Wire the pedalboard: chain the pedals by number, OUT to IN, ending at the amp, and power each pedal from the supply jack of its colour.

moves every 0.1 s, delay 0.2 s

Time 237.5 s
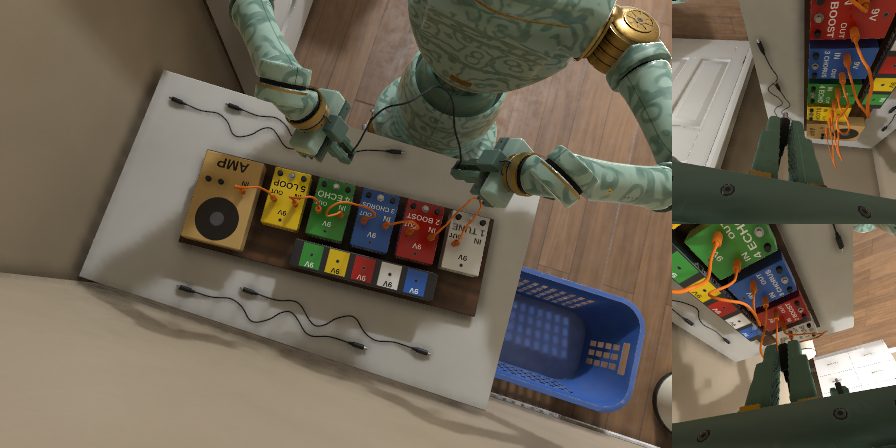C579 R502716321547585475548500588010e462698400 L553718314450582529447498415010e648697304

hold
hold
R501501501
R502501501 L500500501
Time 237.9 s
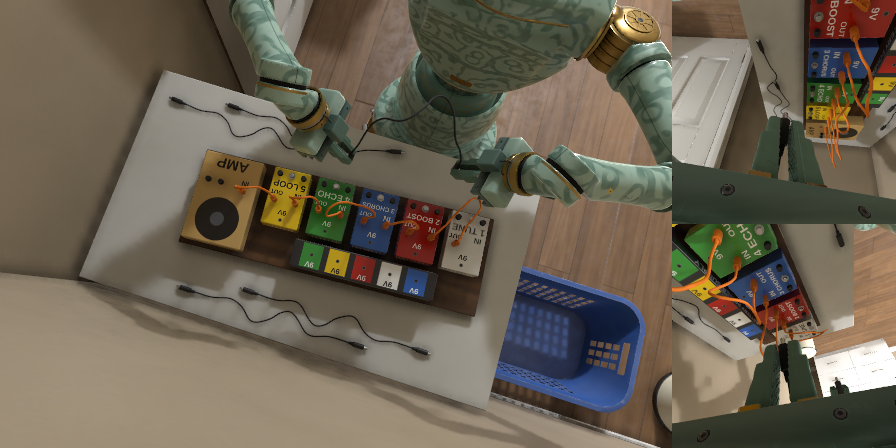C579 R502716321546585475548500588010e462698400 L553718314450582529447498415010e648697304

hold
hold
hold
hold
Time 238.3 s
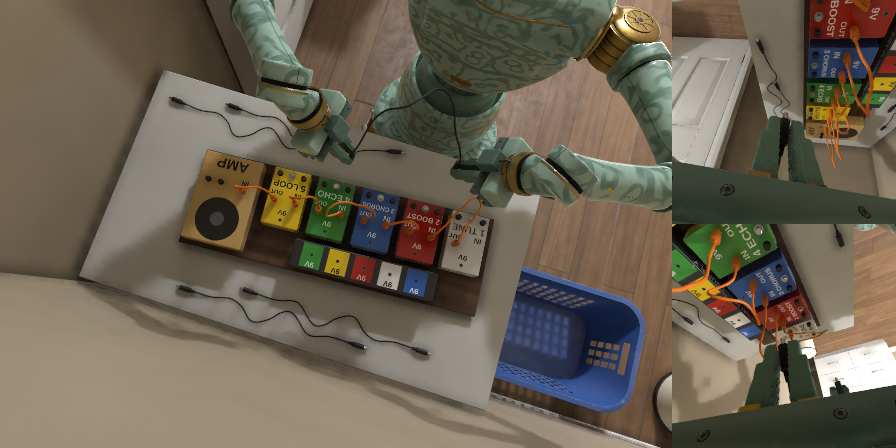C579 R503717321546585475548500588010e462698400 L553718314450582529447498415010e647697304

hold
B501500501
B503502504
B507506509
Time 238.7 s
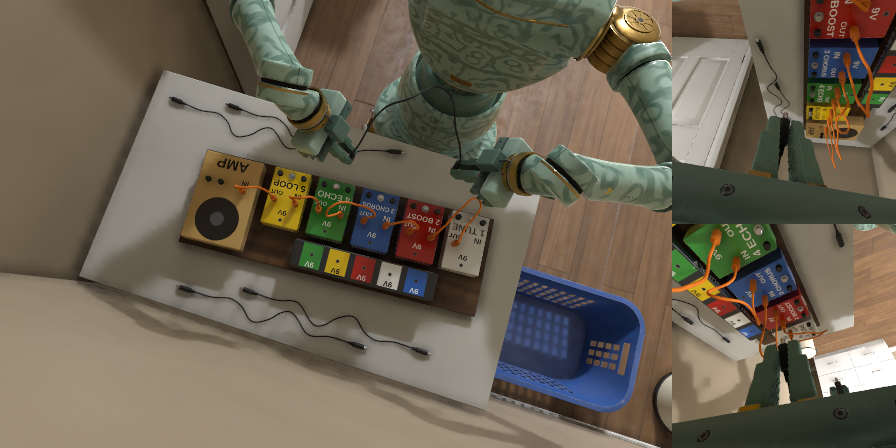C579 R503717321546585475548500588010e462698400 L553718314450582529447498415010e648697304

B511509514
B514512518
B516514521
B517514523
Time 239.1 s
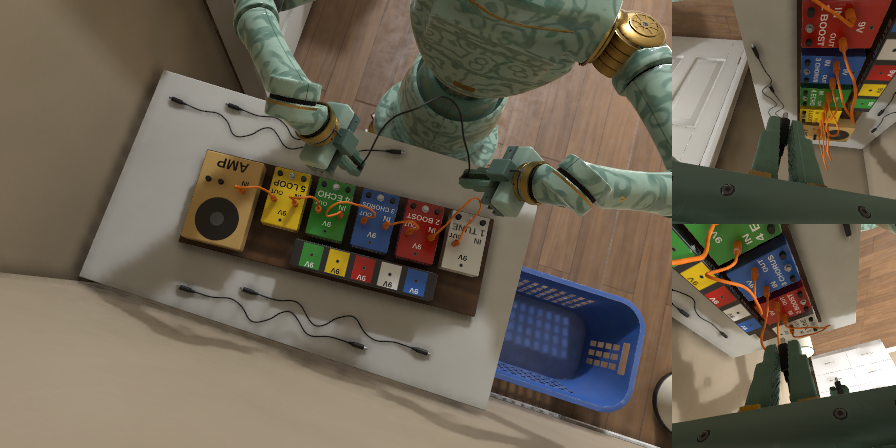C579 R508717312547585477544500590010e464698389 L559718307449582527451498413010e654698301

B517514523
B517514522
B515513520
B513511517
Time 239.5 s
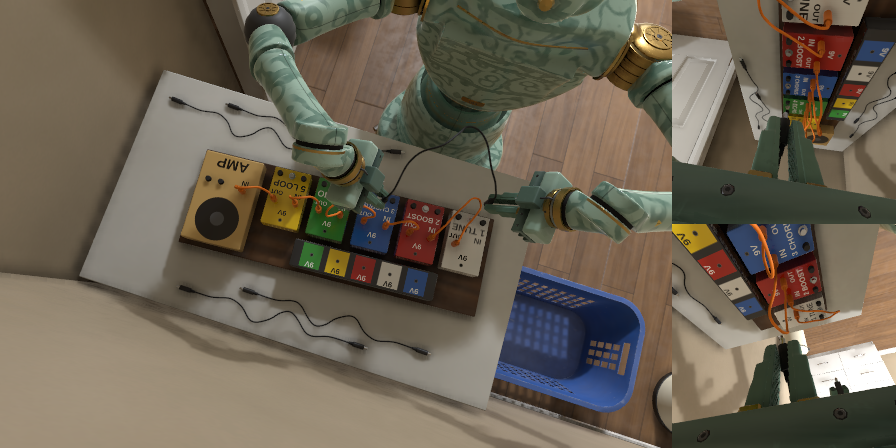C579 R519717297549585480538500592010e470698370 L570718295447582523457498410010e665698295

B510508512
B505504507
hold
hold
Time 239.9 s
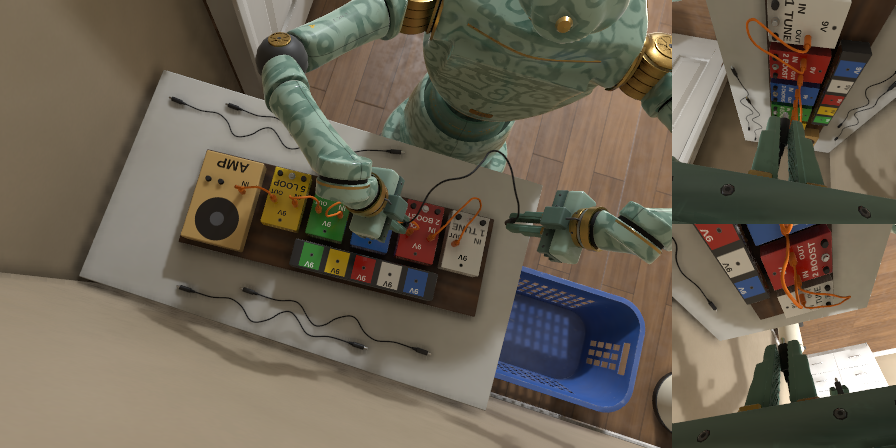C579 R526717288549585482534500594010e474698360 L577718288446582522461498408010e672698293

hold
hold
hold
hold
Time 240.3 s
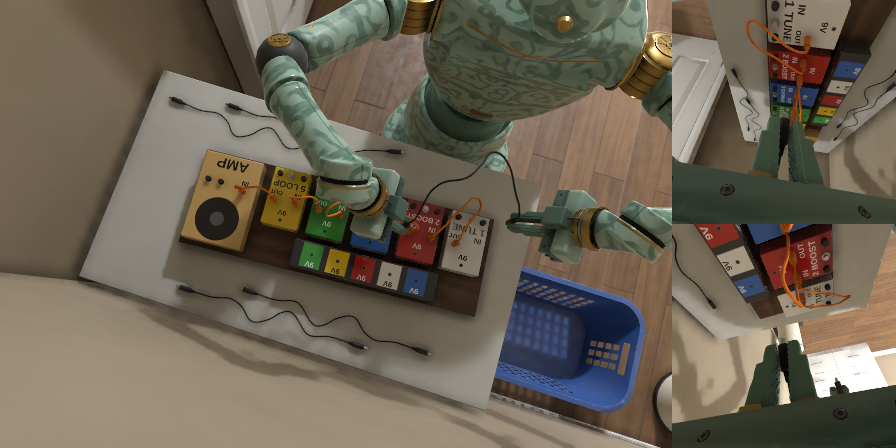C579 R526717288550585482534500594010e474698360 L577718289446582521461498408010e672697293

hold
hold
R500502480499500498500 L488501483
R499506460498501496500 L477505467
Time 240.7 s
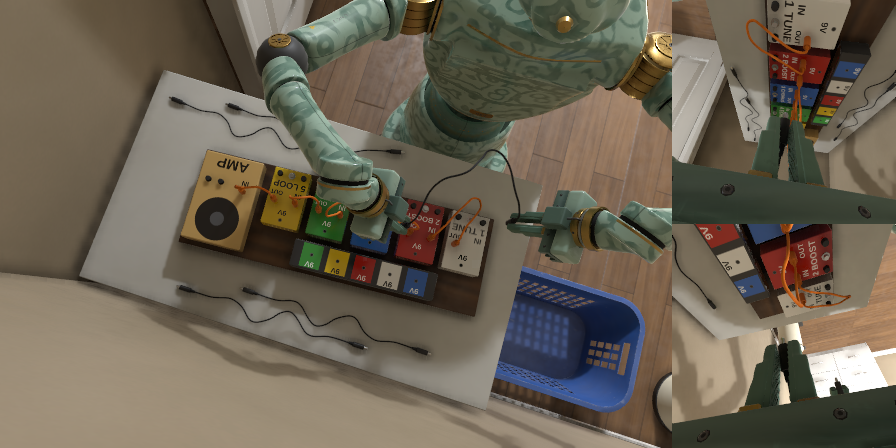C579 R526717288550585482534500594010e474698360 L577718289446582521461498408010e672697293

R498517459499501496500 L476516466
R499526469498501497500 L482525474
R500536483498501498500 L490534486
R500545492 L496544494500499500500
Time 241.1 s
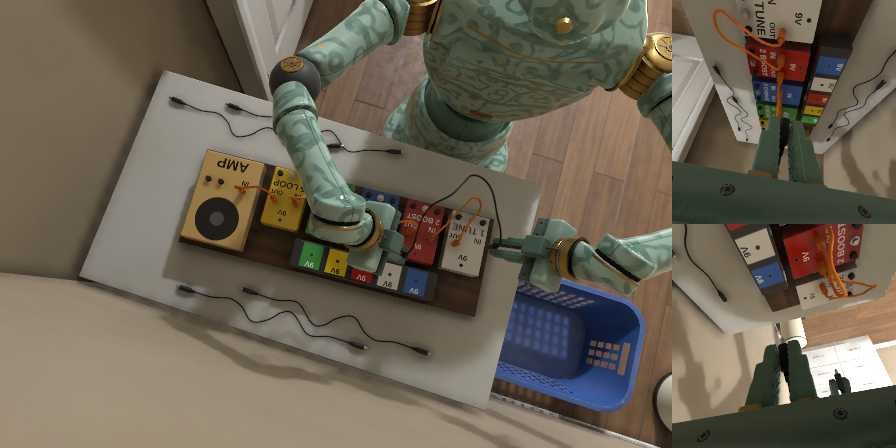C579 R525724273554582480535499594010e480703350 L568725276447582522460499408010e660701290

R499551497 L499551497e505526497
R500553499 L500552499
R501549501e495524504 L500548500501500499500
R500546501e496521504 L500545500
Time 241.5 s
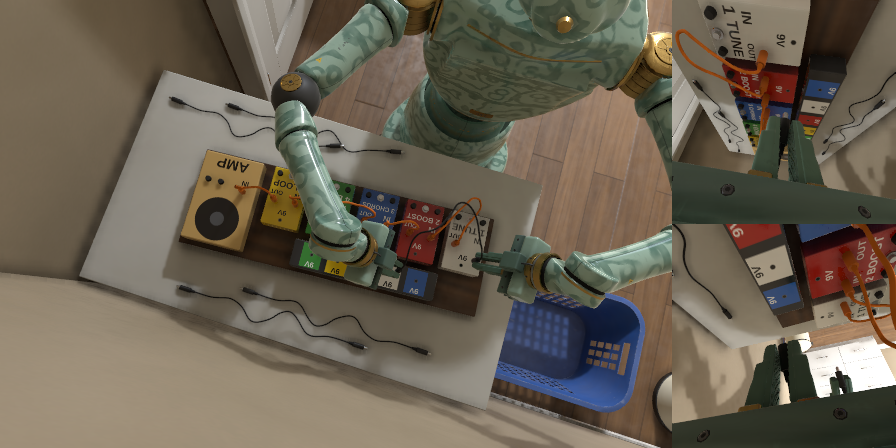C579 R525746270554581480535500594010e478716350 L567746274447582522461499408010e662713288

R499541500 L500540500
R500534500 L501534501
R501518501 L501519501
R501505501
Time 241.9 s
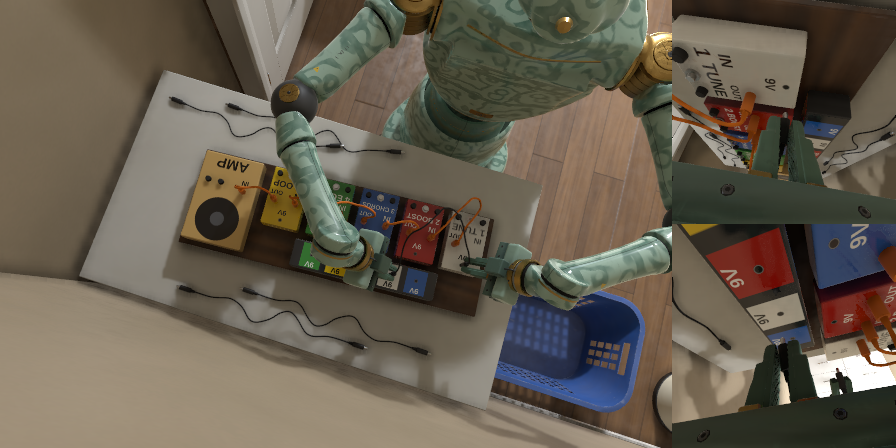C579 R525764270554581480535500594010e477725352 L567764274448582523460500408010e662723288

R500499501 L500499501
hold
hold
hold
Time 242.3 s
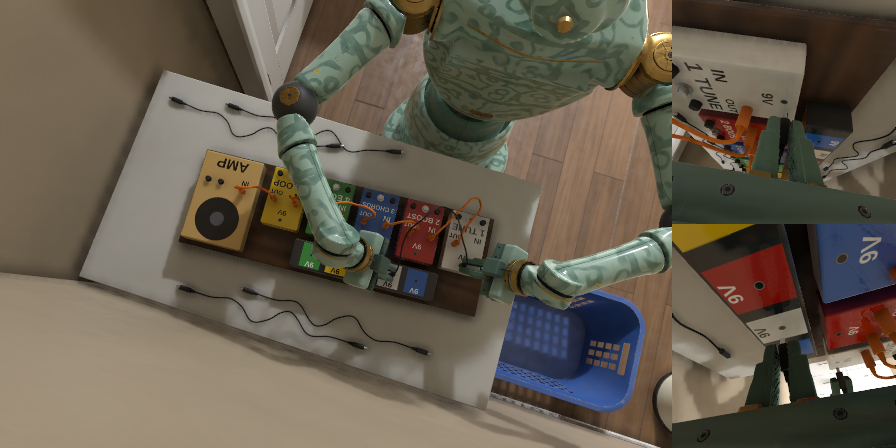C579 R525766271554582480535500594010e477726352 L567766274448582523460500408010e662724288

hold
R500498501 L501499500
hold
hold
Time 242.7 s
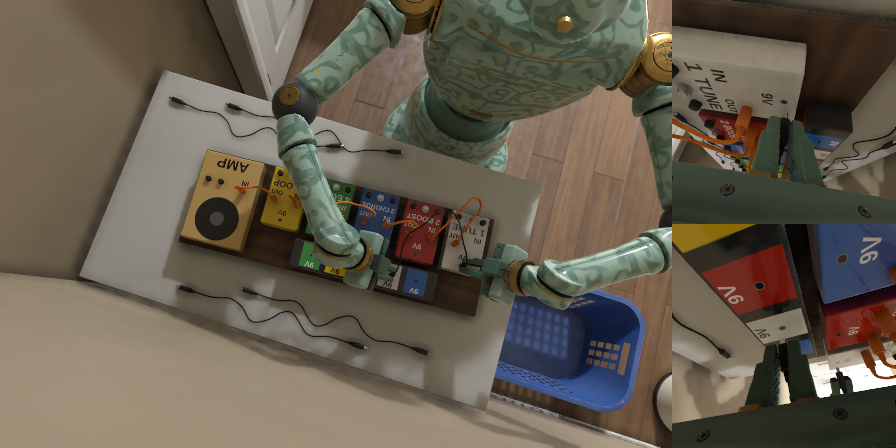C579 R525766271554582480535500594010e477726352 L567766274448582523460500408010e662724288

hold
hold
hold
hold
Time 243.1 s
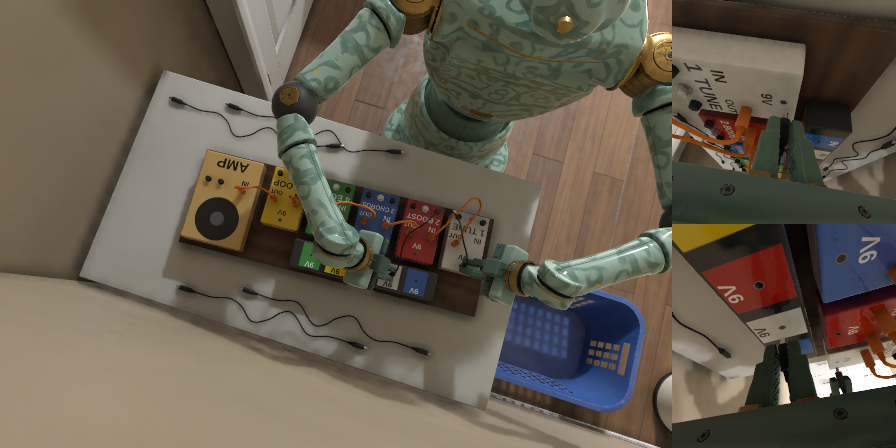C579 R525766271554582480535500594010e477726352 L567766274448582523460500408010e662724288

hold
R500501501 L501500502
R499503502 L503502503
R499504503 L504504503
R500504502 L502504502
R500504501 L501504501
R500505501 L500505501
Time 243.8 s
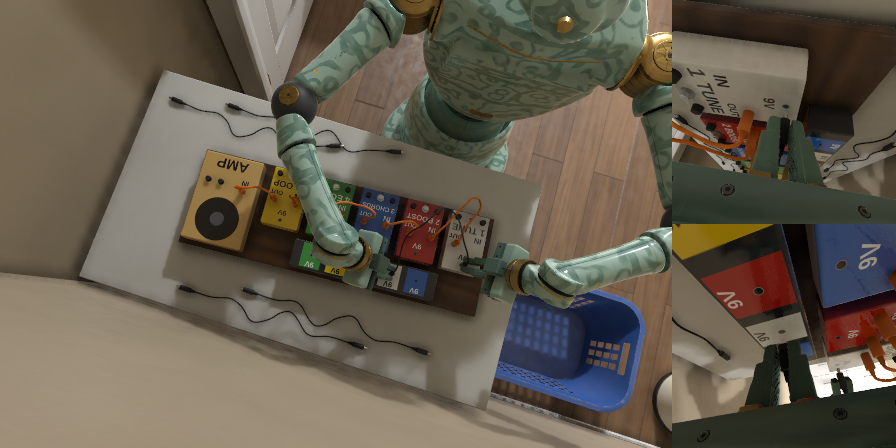C579 R525767271554582480535500594010e477727352 L568767275448582523460500408010e663725288

R500505501 L500505500
R500505500 L500505500
R500507500 L500507500
R500509500 L500509500
